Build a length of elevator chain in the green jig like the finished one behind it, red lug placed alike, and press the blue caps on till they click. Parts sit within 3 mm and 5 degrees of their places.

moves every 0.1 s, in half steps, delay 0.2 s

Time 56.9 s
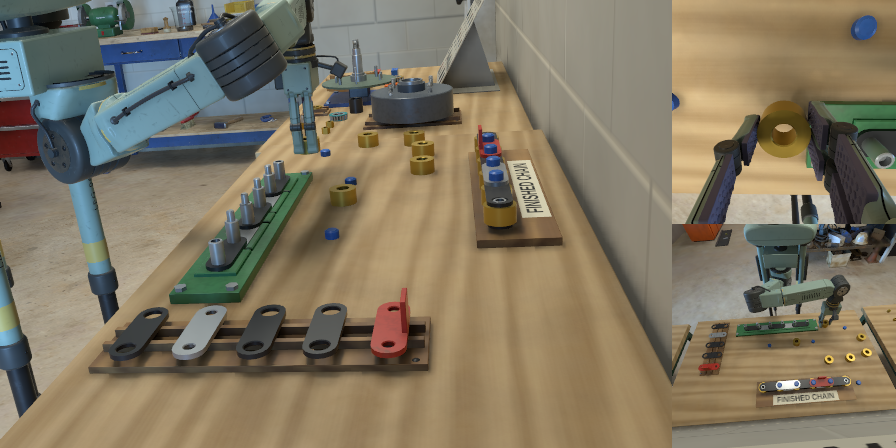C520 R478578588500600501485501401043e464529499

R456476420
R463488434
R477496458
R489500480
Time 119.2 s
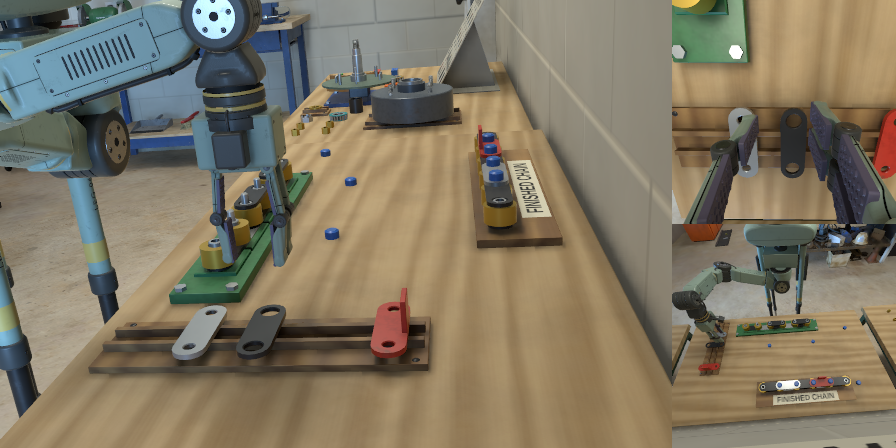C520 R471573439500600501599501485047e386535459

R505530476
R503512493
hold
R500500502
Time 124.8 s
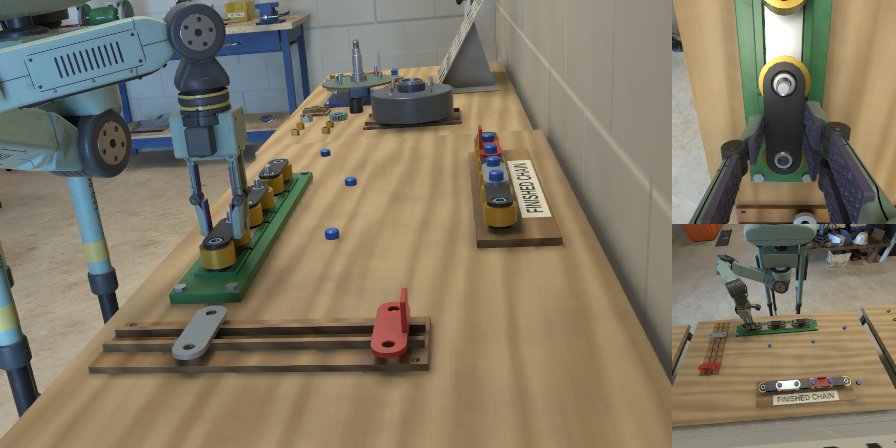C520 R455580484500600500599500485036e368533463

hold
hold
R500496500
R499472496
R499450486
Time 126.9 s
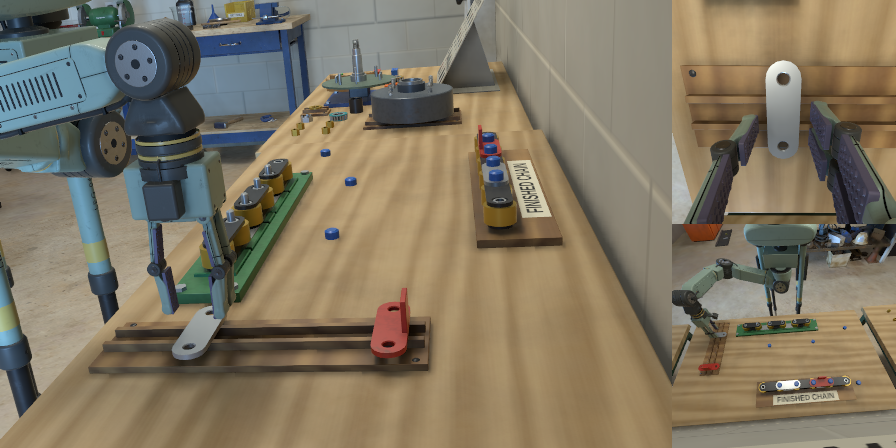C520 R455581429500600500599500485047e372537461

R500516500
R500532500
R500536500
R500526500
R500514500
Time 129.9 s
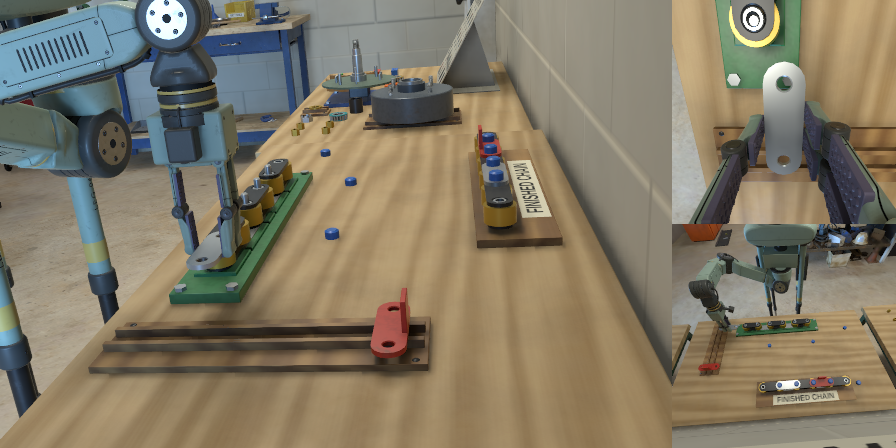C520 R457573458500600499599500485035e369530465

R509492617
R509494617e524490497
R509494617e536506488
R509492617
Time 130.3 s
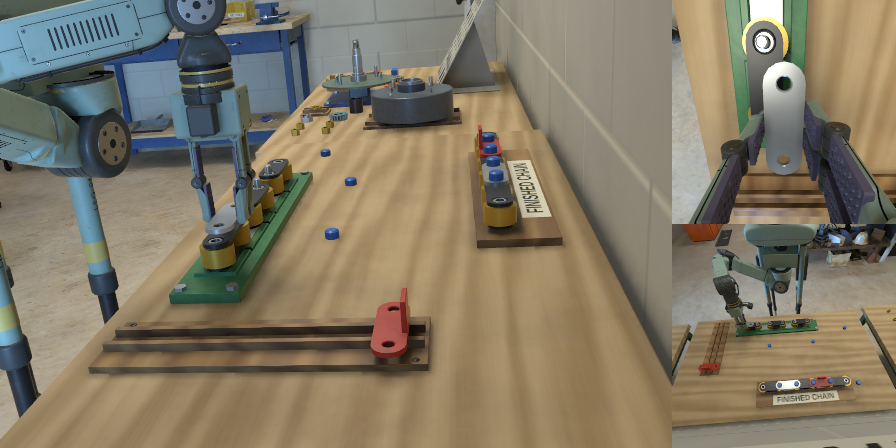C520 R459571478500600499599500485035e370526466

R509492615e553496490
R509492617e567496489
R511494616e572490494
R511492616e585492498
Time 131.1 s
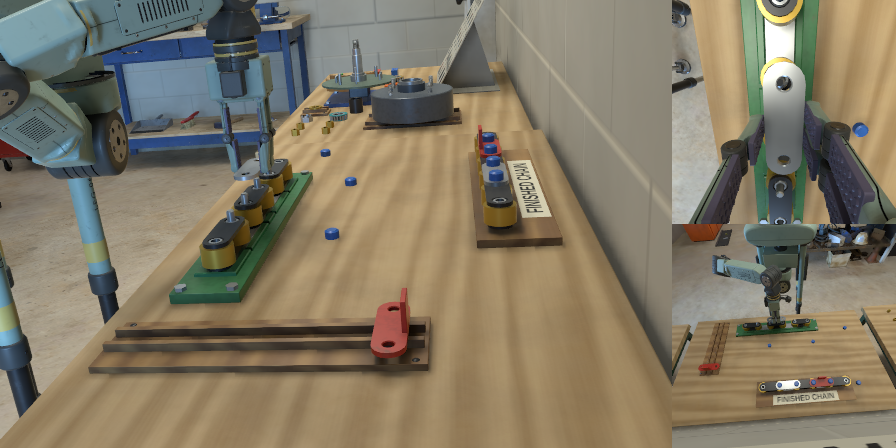C520 R462569525500600499599500485035e395522464

R506510556e563510509
R502506526e529506504
hold
hold
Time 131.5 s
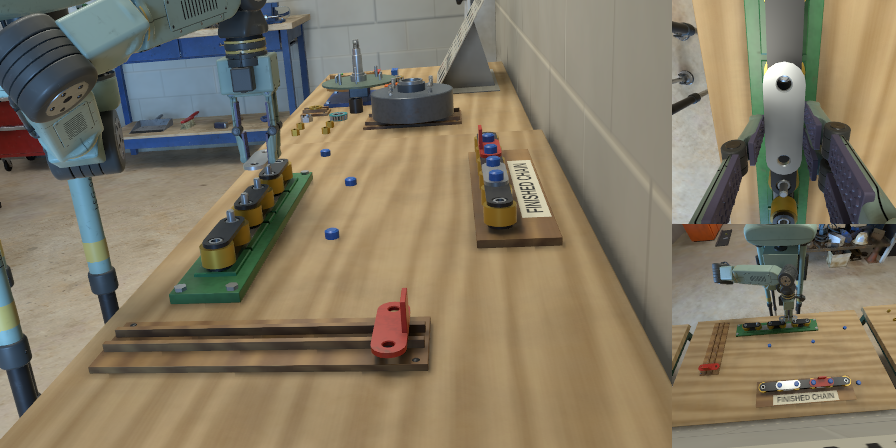C520 R463570541500600500599500485035e414523466

hold
R502516500
R500530500
R500530500
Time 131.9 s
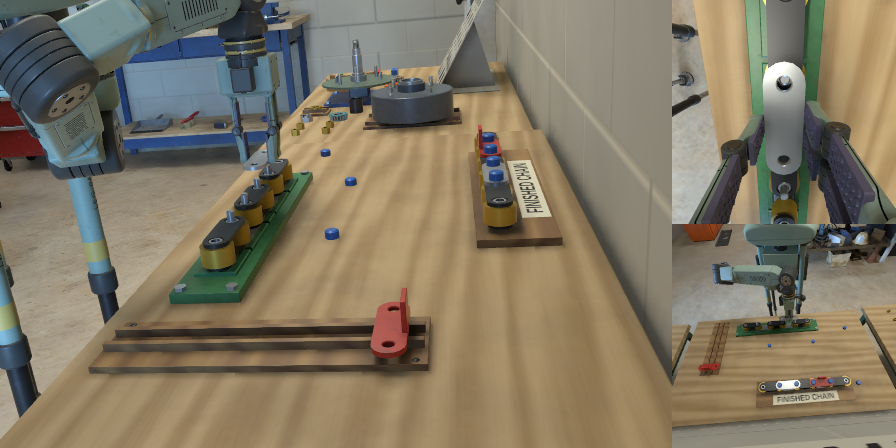C520 R463570541500600500599500485035e414523466

R500520500
R500518500
R500520500
R500514500
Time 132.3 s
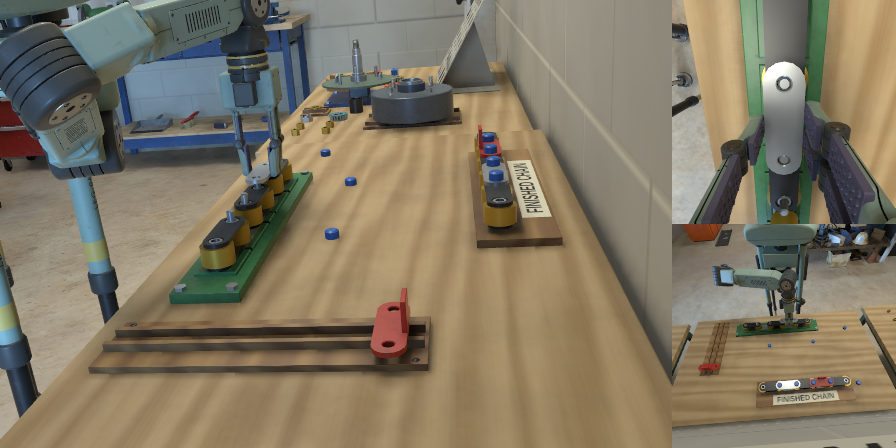C520 R463576541500600500599500485035e415525465

hold
hold
R500502500500500500512
hold
hold
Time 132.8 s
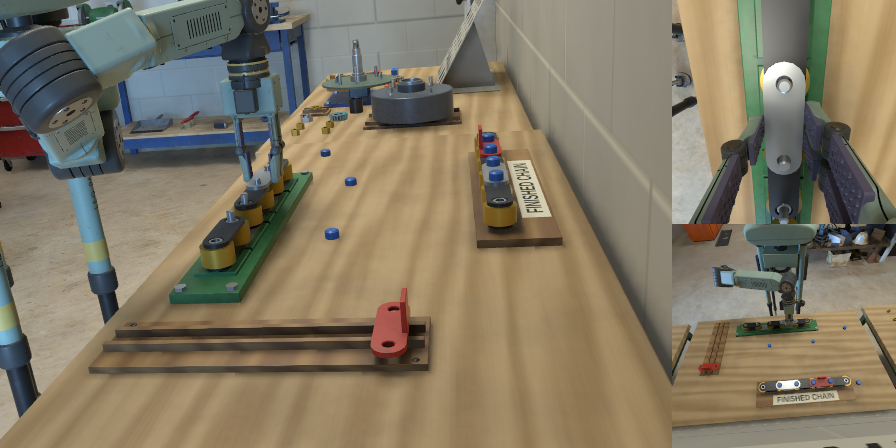C520 R463578541500600500599500485035e415526465

hold
hold
hold
R501486496
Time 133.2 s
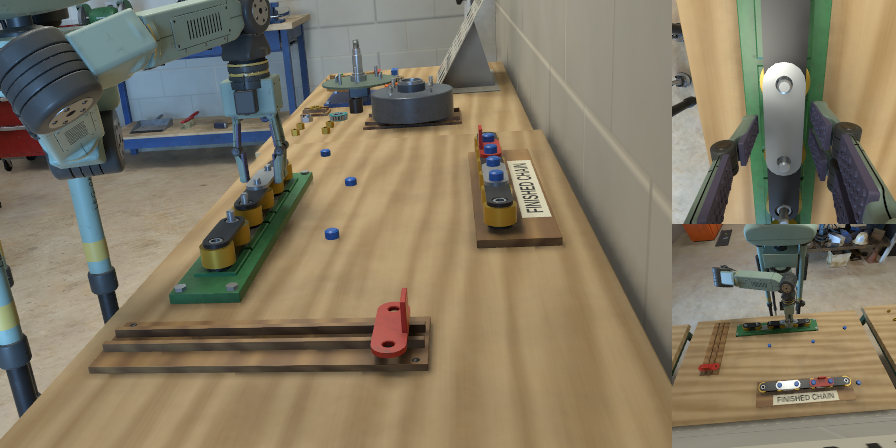C520 R463578541500600500599500485047e415526465

R504462489
R511452465
R526464429
R534484403
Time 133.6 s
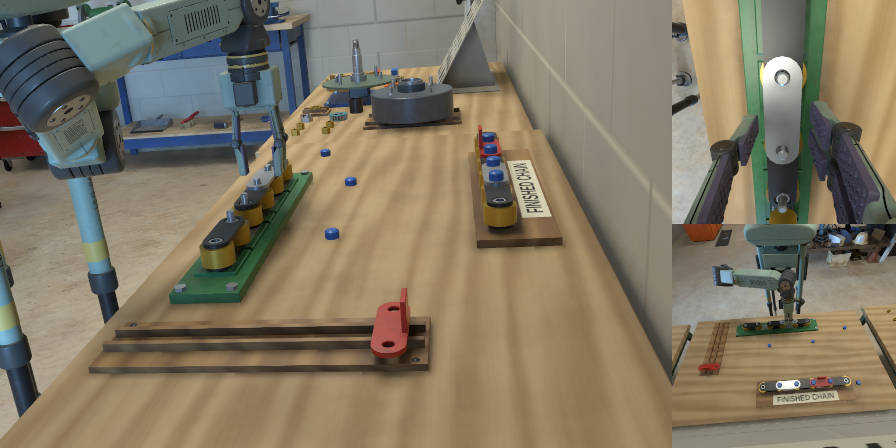C520 R464572538500600500599500485047e413526465

R538496392
R538502392e462526486
R538504392e454498496
R537502390e461494498
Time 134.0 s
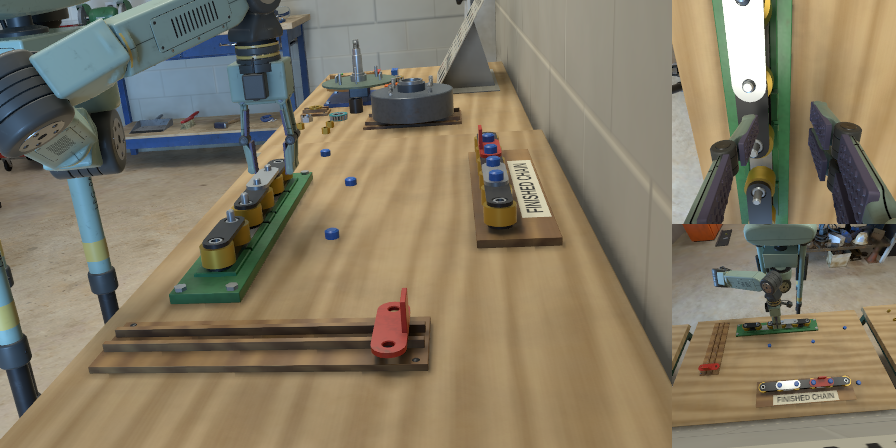C520 R471570520500600501599500485047e407532461

R539502389e477504497
R539502389
R540504391e492498500
R538502392e495482505
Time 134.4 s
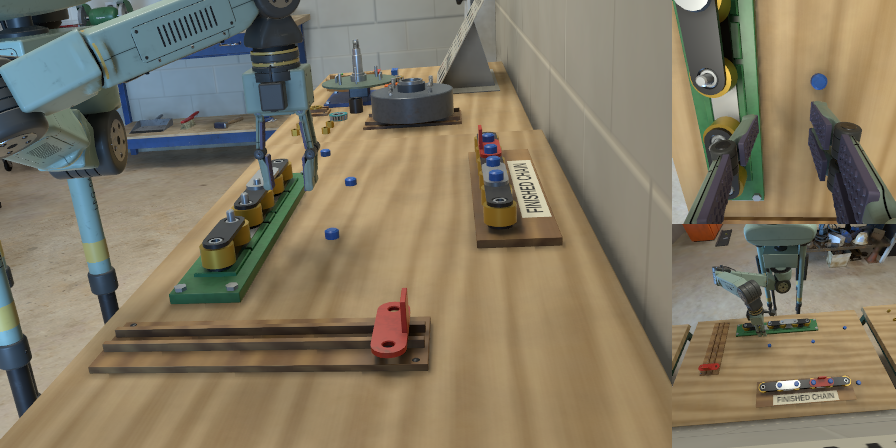C520 R478571497500600501599500485047e400533460

R538502392e505486505
R539502389
R541504389
R540502391
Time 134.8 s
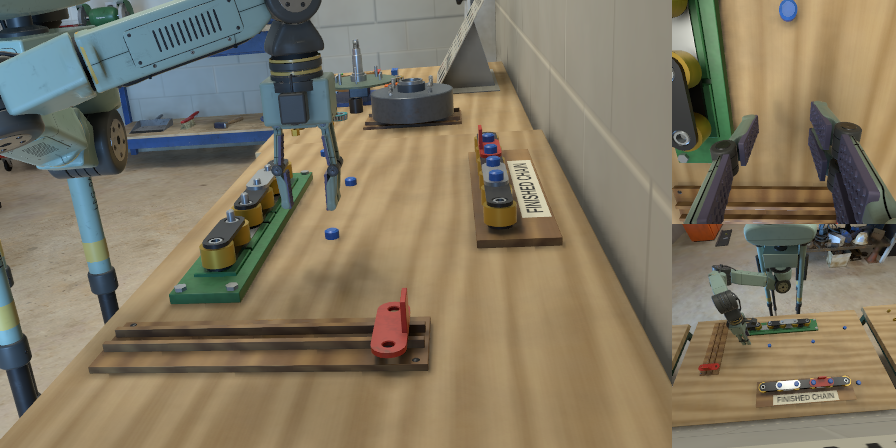C520 R486571475500600501599501485047e399532460

R540502391
R539502389
R539504389
R541504389
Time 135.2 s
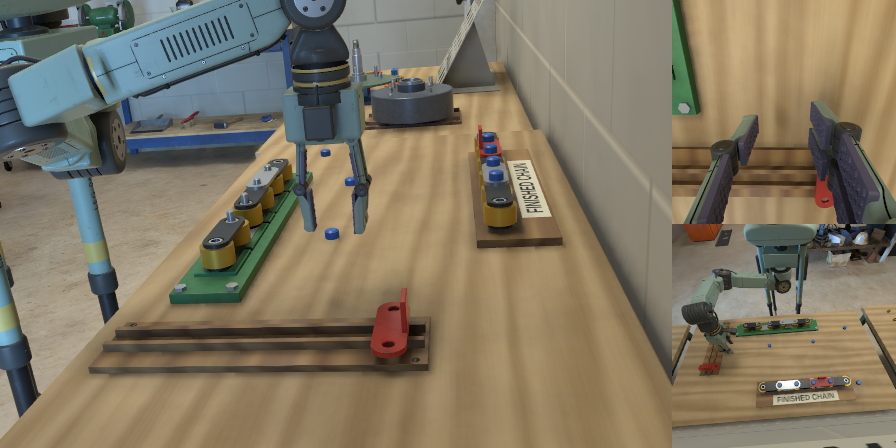C520 R494571453500600501599501485047e406534460

R542502391
R540502399
R533502415
R523502444
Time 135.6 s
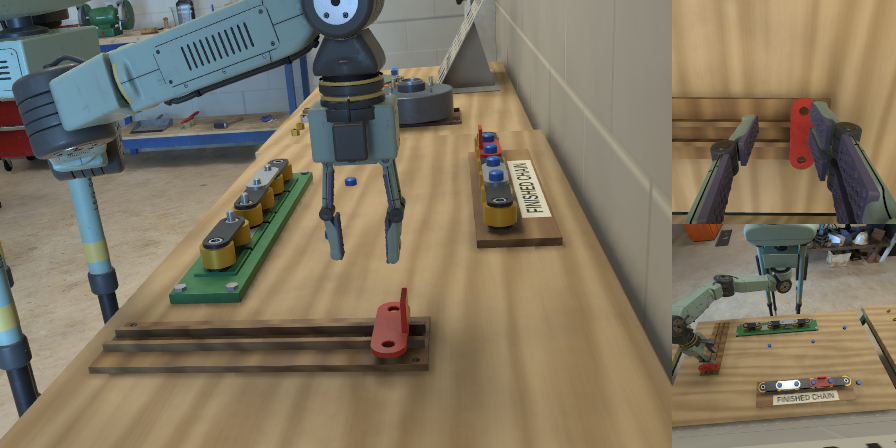C520 R501572431500600501599501485047e419535463

hold
R505500493
hold
hold
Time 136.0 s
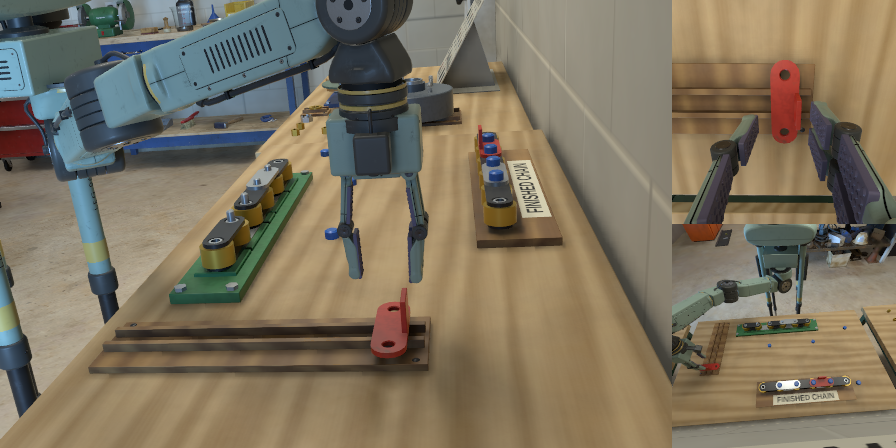C520 R505572422500600501599500485047e432536468

R502520500
R500542500
R500562498
R500564500
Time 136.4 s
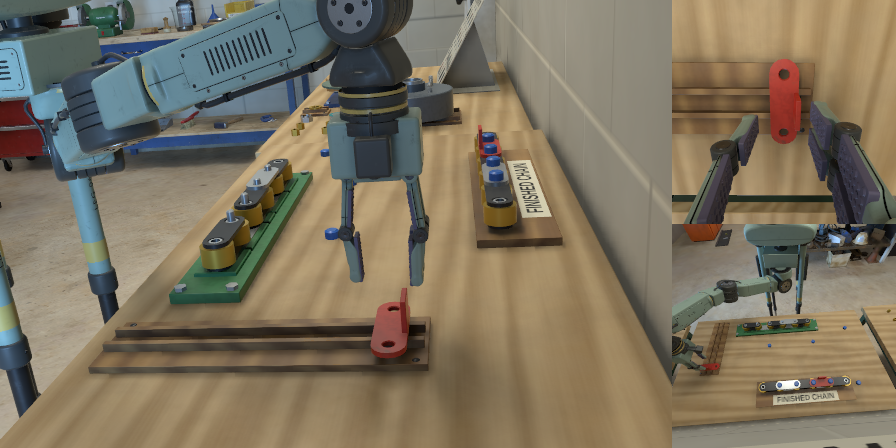C520 R505574421500600500599500485047e431536467

R502552500
R500534500
R500518500
hold
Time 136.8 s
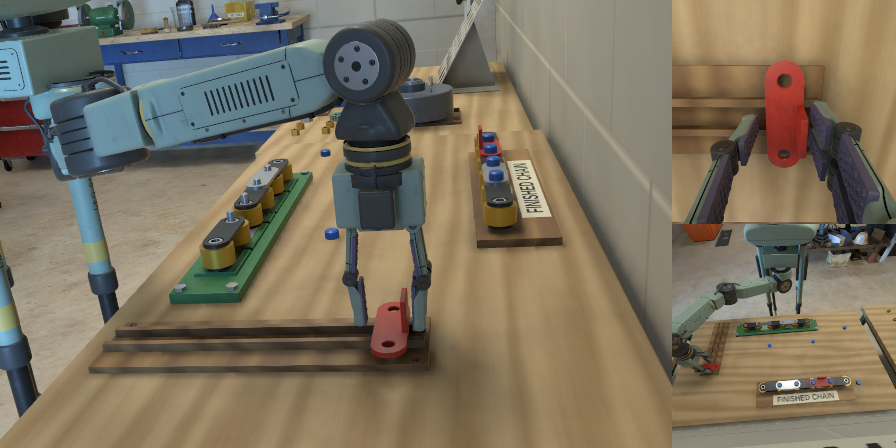C520 R505587421500600500599500485047e427543464

hold
hold
R500498500500500500476
hold
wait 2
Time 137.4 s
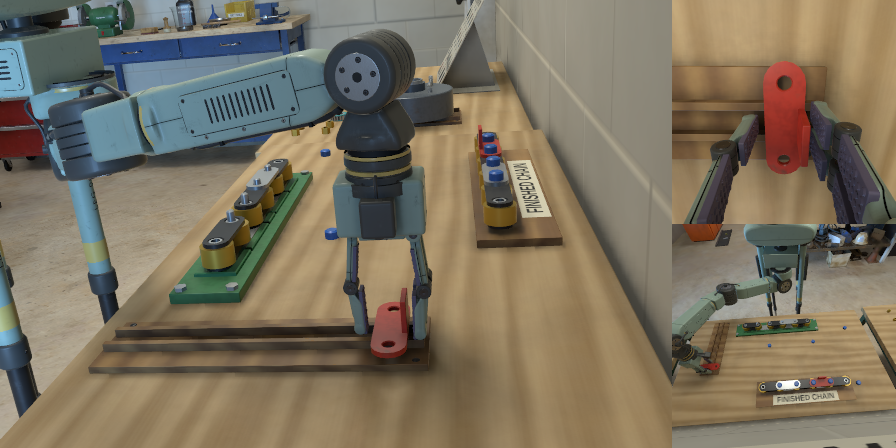C520 R505587421500600500599500485047e427543464

hold
hold
hold
hold
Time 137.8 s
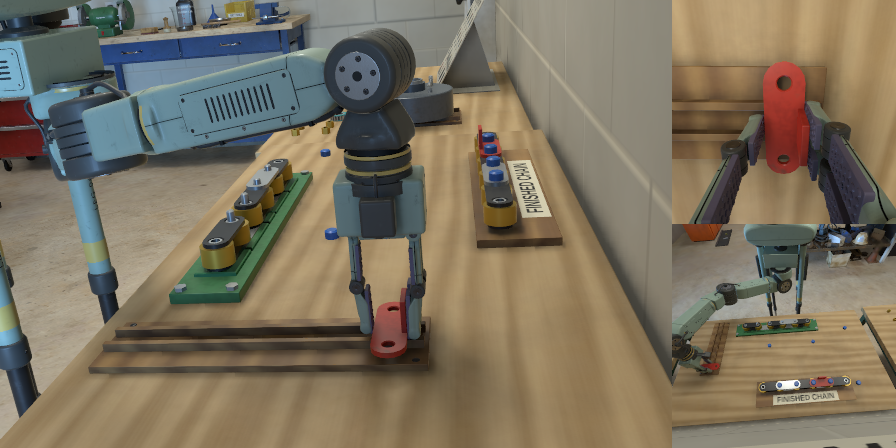C520 R505587421500600500599500485035e427543464

R496490509
R487472523
R471458547
R455458575
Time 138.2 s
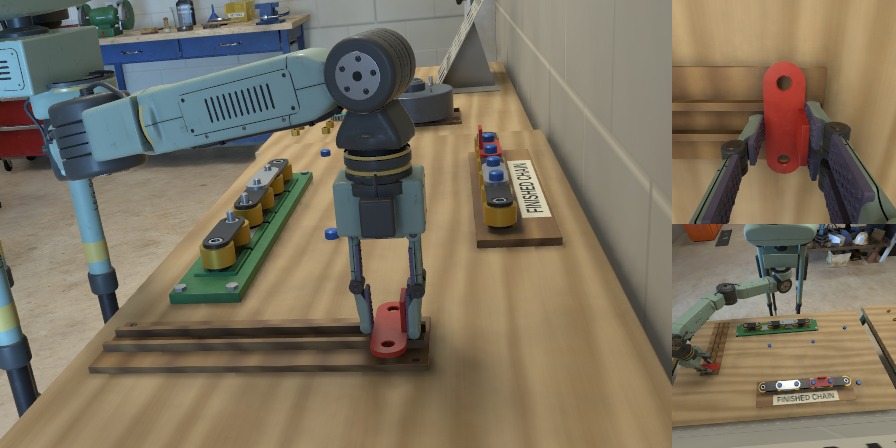C520 R505587422500600500599500485035e426543463

R445470594
R442476601
R442480601
R442482603
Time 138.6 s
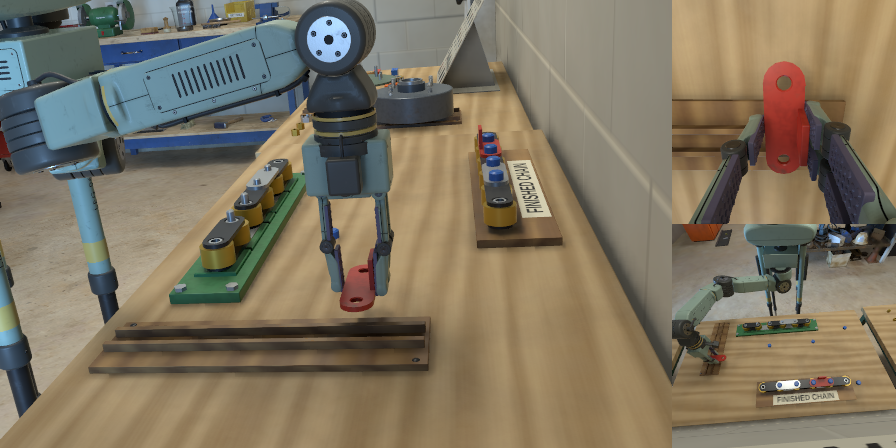C520 R495579438500600499599499485035e407538459

R440482603
R442480601
R442480601
R442480601
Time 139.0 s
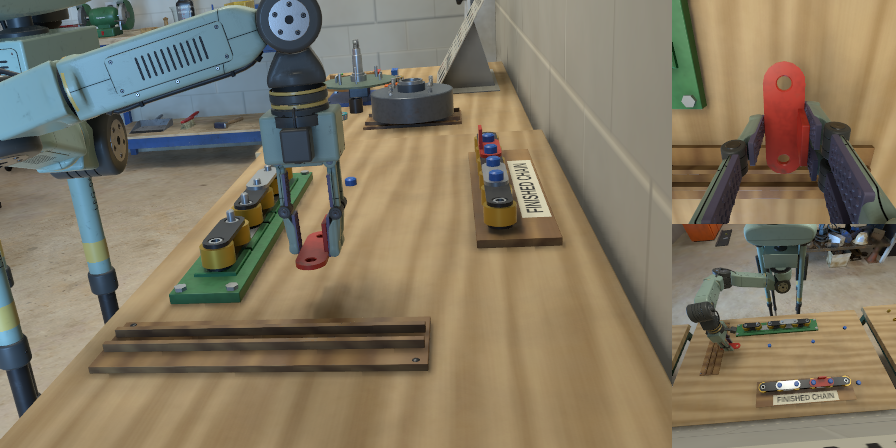C520 R485576456500600499599499485035e397536459

R440482603
R440480603
R442482601
R444482600
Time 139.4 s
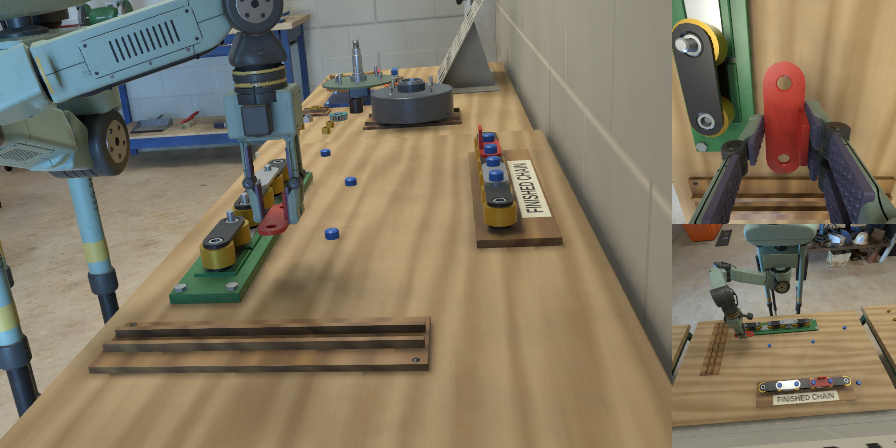C520 R473572476501600499599499485035e386533460

R447488593
R457498577
R472504551
R487504525
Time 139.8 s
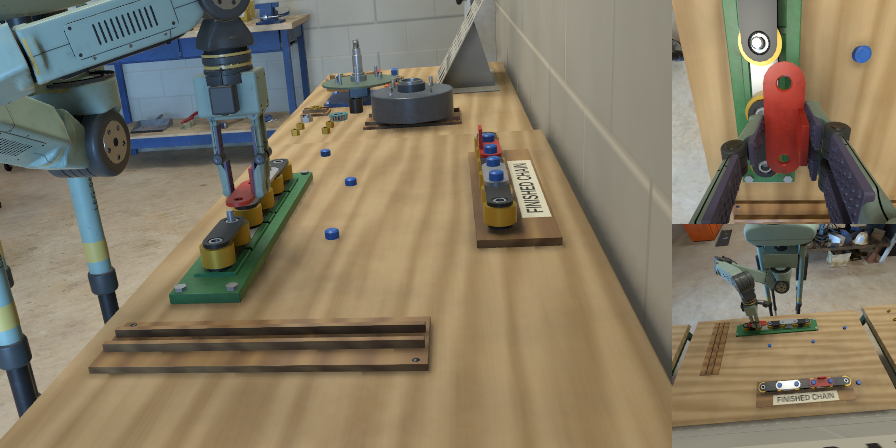C520 R461569496501600499599499485035e380529462

hold
hold
hold
R500514500
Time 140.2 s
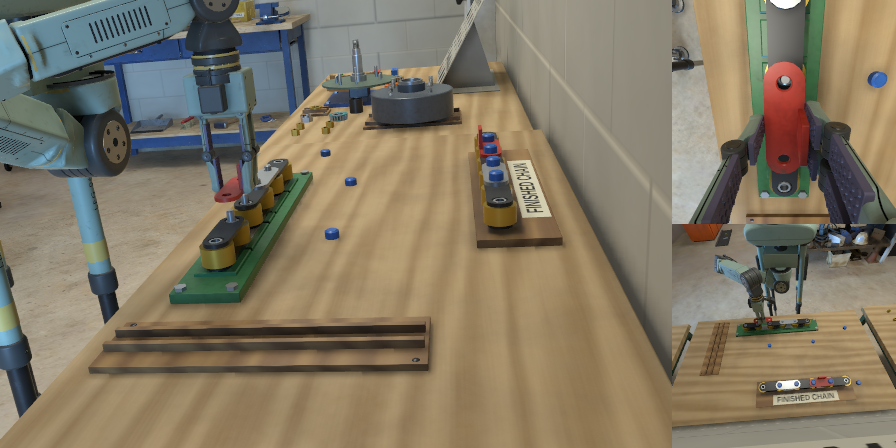C520 R457570503500600500599500485035e379529463

R500528500
R500528500
R500520500
R500518500
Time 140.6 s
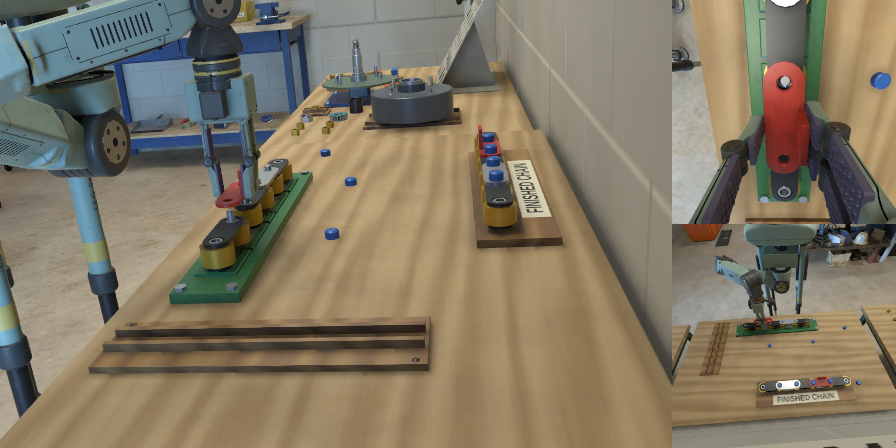C520 R458573503500600500599500485035e379530462

R500520500
R500512500
hold
R500500500
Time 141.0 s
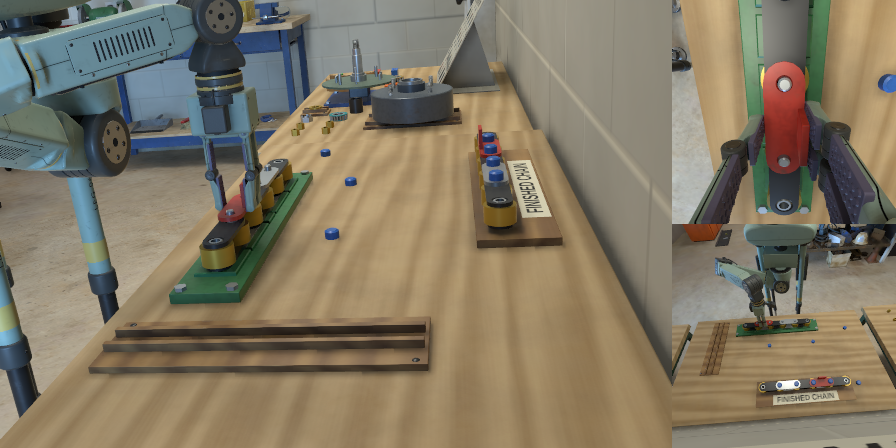C520 R458577503500600500599500485035e379532461

hold
R500502500500500500512
Re495492503
hold
hold
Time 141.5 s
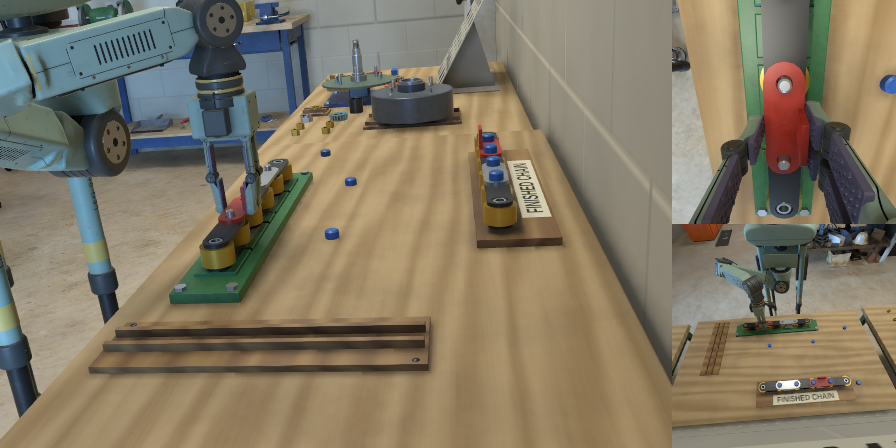C520 R458578503500600500599500485035e379532461

R500496500
R500474500
R502450502
R519432502
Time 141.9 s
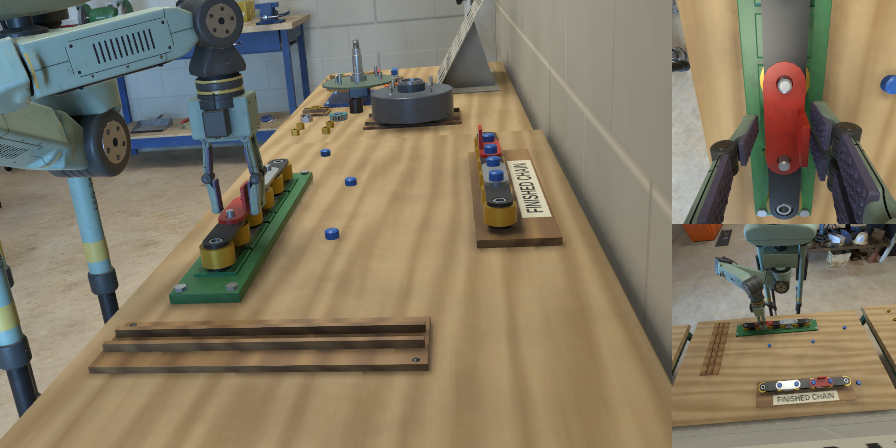C520 R458578503500600500599500485047e378531462

R540430504
R568458504
R591494505
R602522507
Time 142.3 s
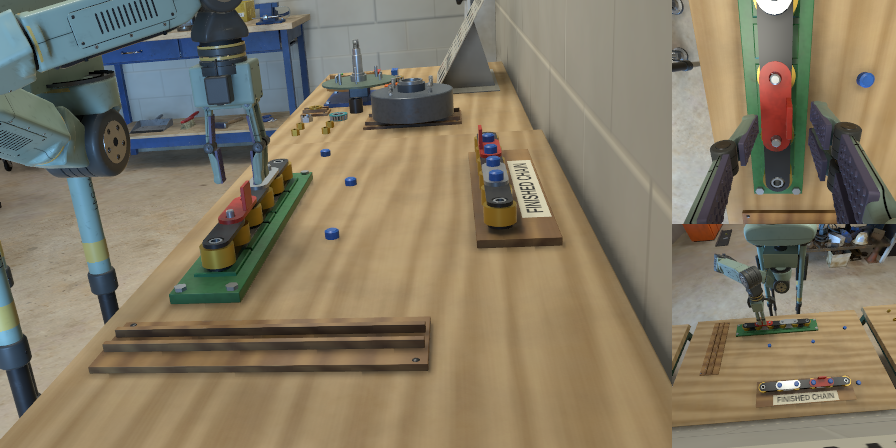C520 R461566503500600500599500485047e383525463

R598538507
R583558505
R566574504
R542576503
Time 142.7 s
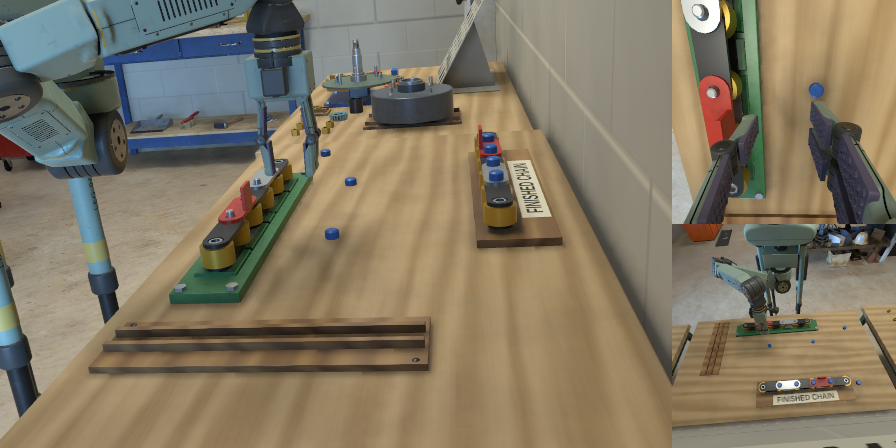C520 R482569505499600500599501485047e405524464

R519564502
R506538499
R500516500
R500502500
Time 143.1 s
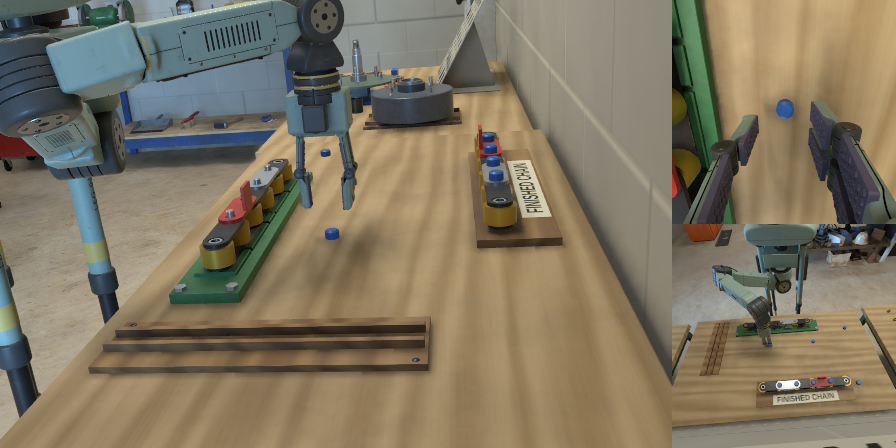C520 R490583505499600500599501485047e410529463

hold
R500502500500500500485
R500520500
R500536500
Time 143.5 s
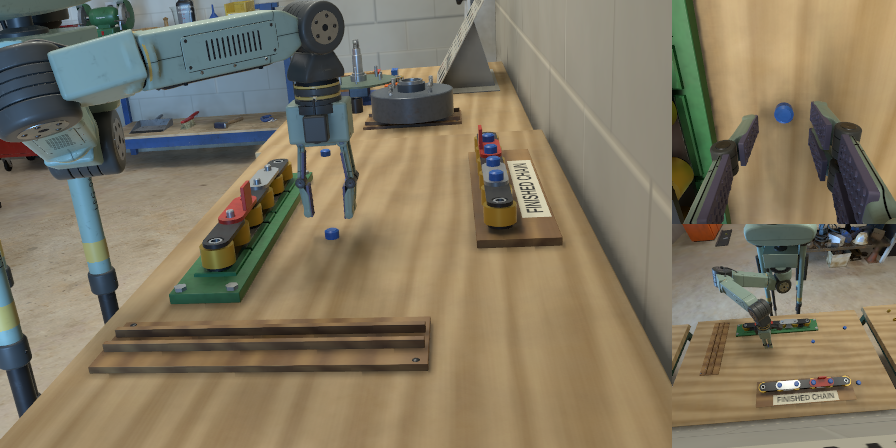C520 R490583505500600500599500485047e410529463

R500540500
R500532500
R500518500
hold
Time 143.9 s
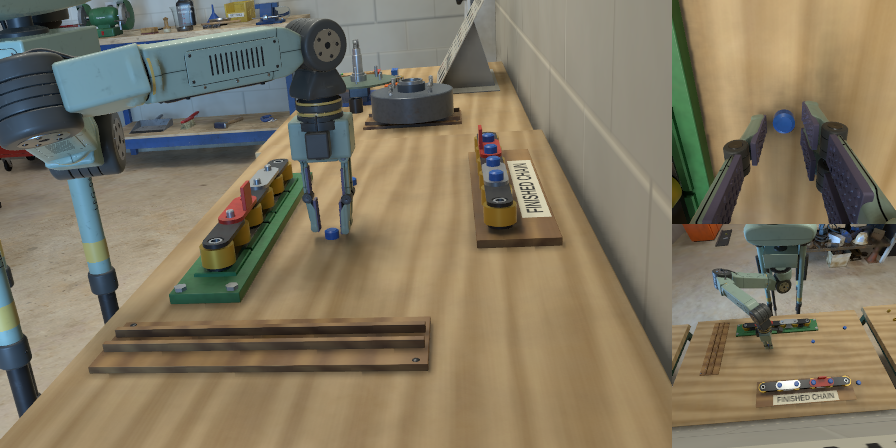C520 R490590505500600500599500485032e411532462

hold
hold
R500500500500500500468
hold
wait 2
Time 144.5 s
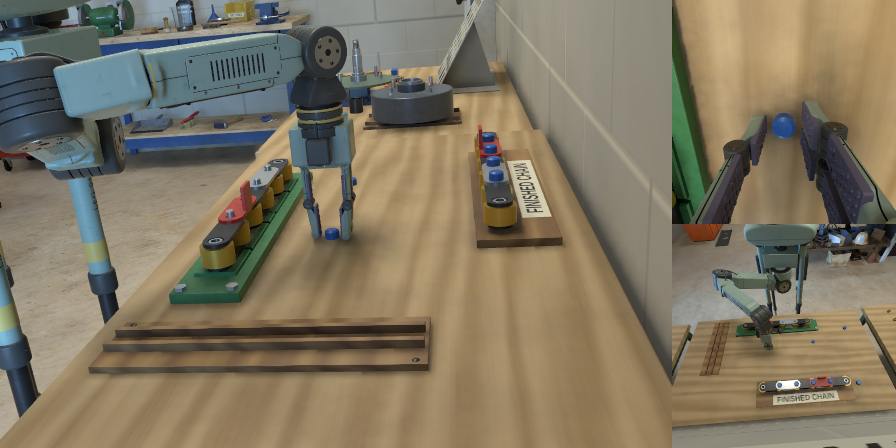C520 R490591505500600500599500485032e411533462

hold
hold
hold
hold
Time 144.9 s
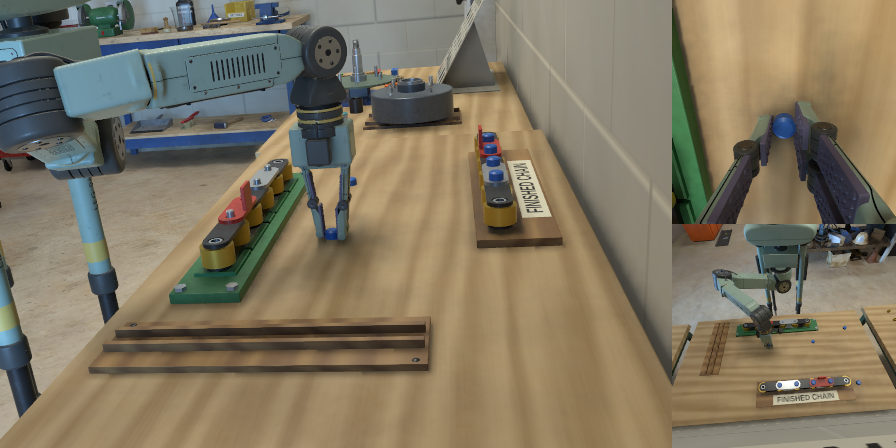C520 R490591505500600500599500485020e411533462

R496484501
R492456502500498500500e489476506
R479428505500492500500e477464509
R457410509500486500500
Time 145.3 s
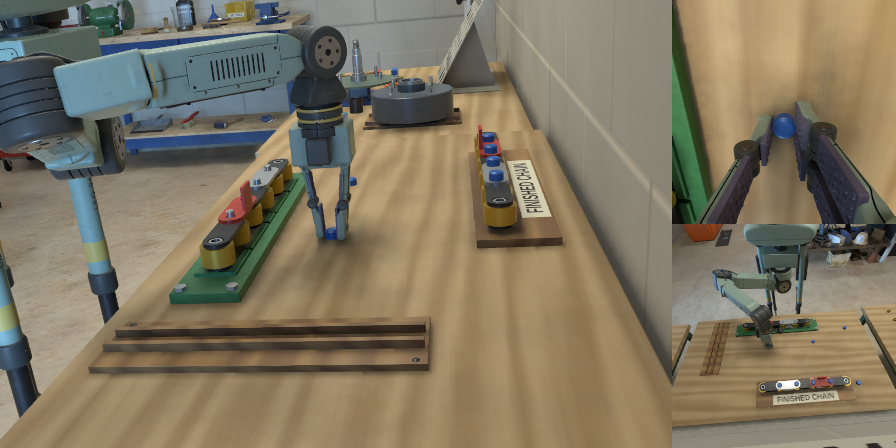C520 R490591505500600500599500485019e411532462

R434408516500478500500
R418420520500474500500
R407434522500470502500
R399450524500468502500
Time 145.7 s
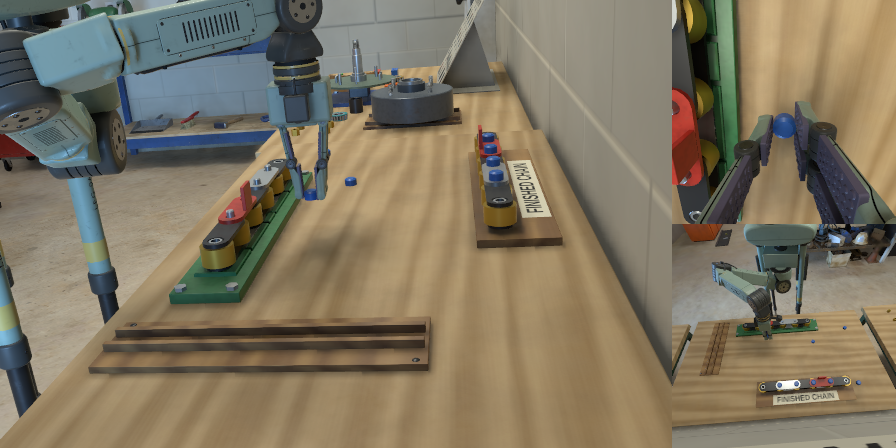C520 R482574507501600500600499494019e403525463

R409482522501470504500
R440524515501480504500
R471542508501490504500
hold
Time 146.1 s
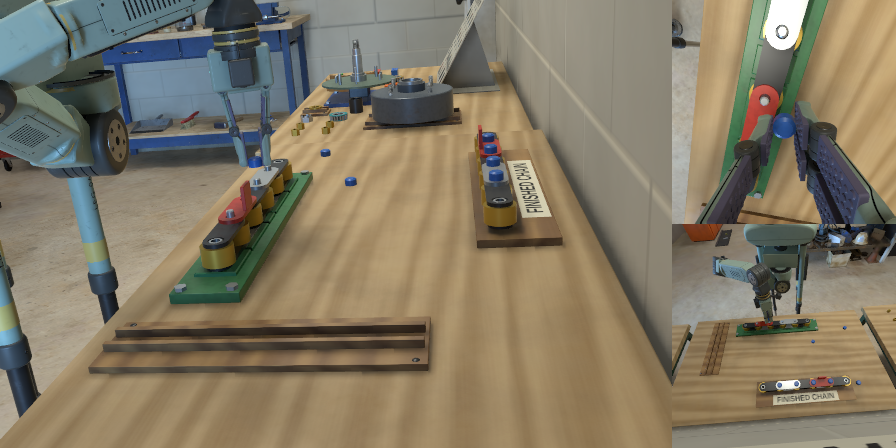C520 R463564511502600500599499515019e390526462

R496508501500498500500
hold
hold
hold
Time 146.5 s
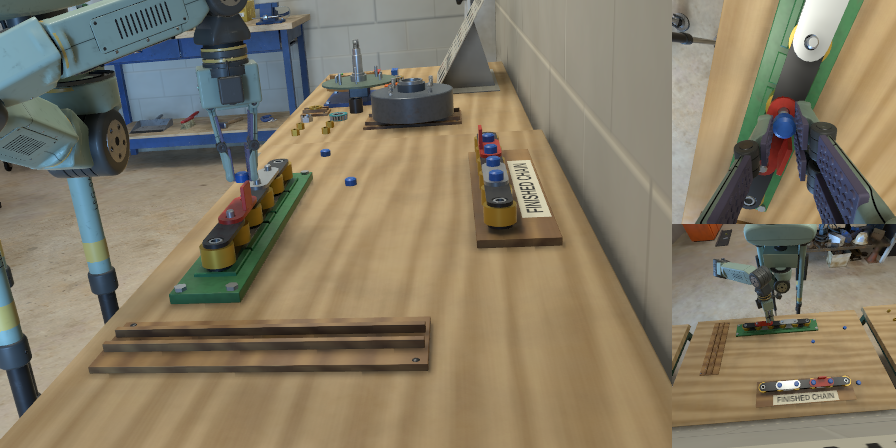C520 R459569513500600500598500520019e388530461

R500514500
R500530500
R500532500
R500522500
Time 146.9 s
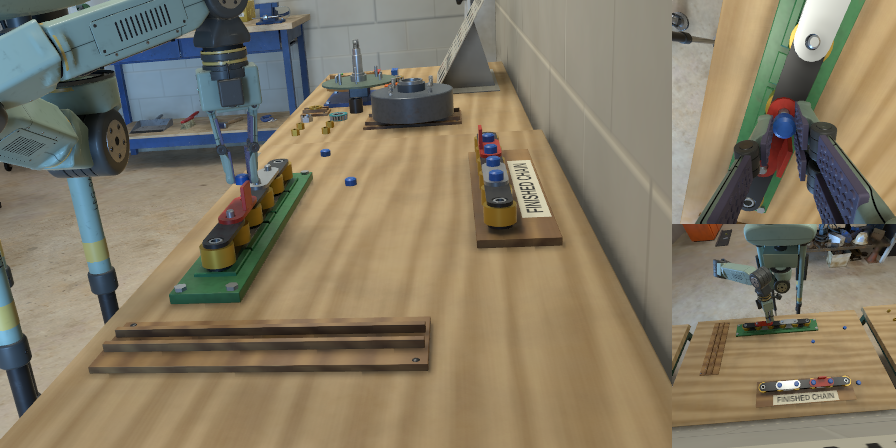C520 R459571513500600500598500520019e388530461

R500516500
R498516500e494502499
R498516500
R500520500
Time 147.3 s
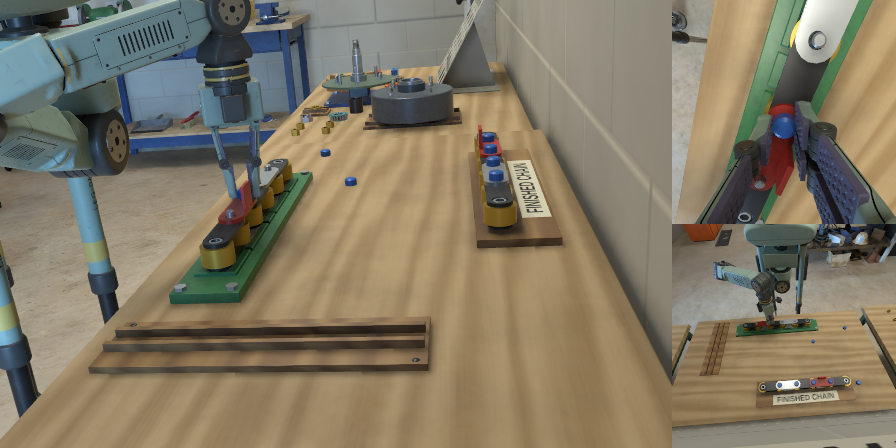C520 R459576513500600500598500520019e388533460

R500520500
hold
hold
R498506500
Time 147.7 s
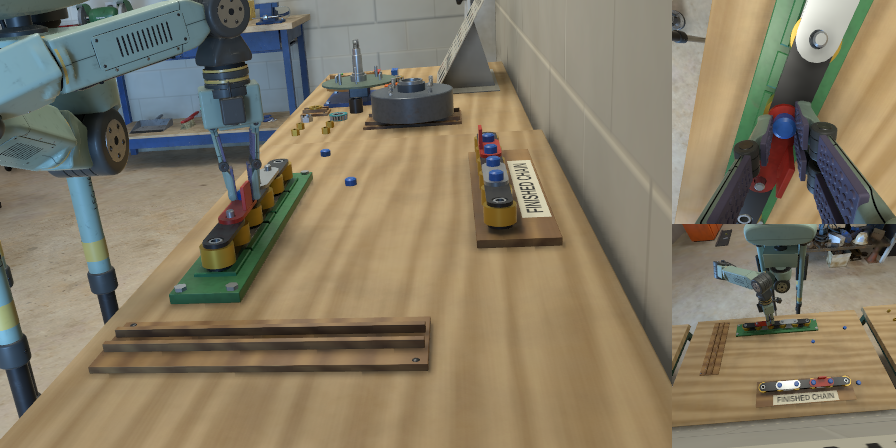C520 R459576512501600500598499520019e387532460

R498496500
R498494500
R500494502
hold
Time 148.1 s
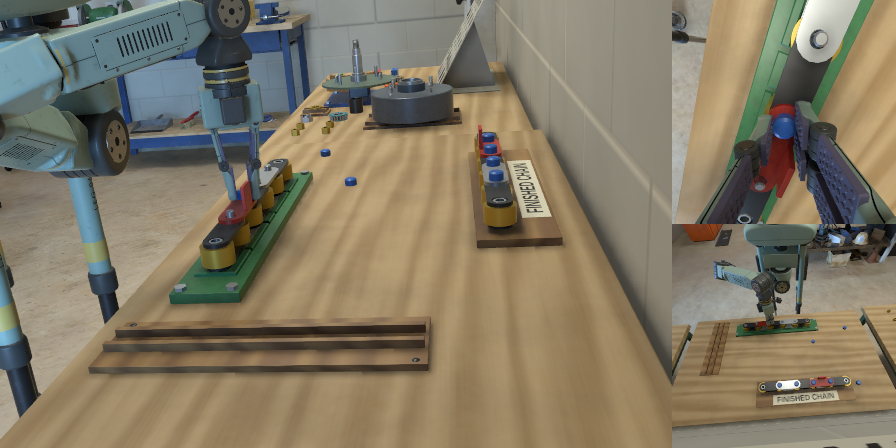C520 R459576512500600500598500520019e387532460

hold
hold
R500490500
R500484500
R500486500
